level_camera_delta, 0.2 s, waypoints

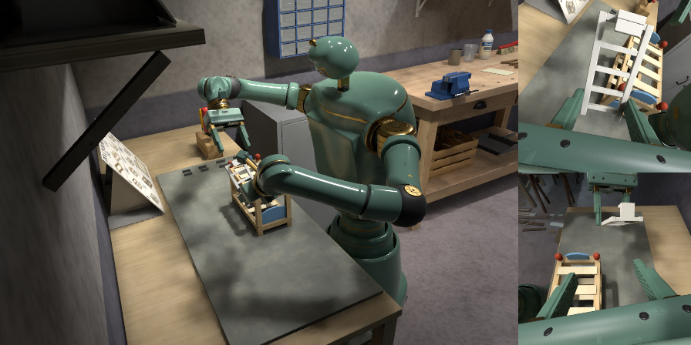R -107 473 1027, 31 65 -69, -83 -16 -53, 80. L -55 540 865, -32 64 70, 83 -17 53, 57. Base. Camera 763, -3 48 87, 100 7 0

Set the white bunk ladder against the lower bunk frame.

R512492453493513480500 L497478530506513523491 B500500500
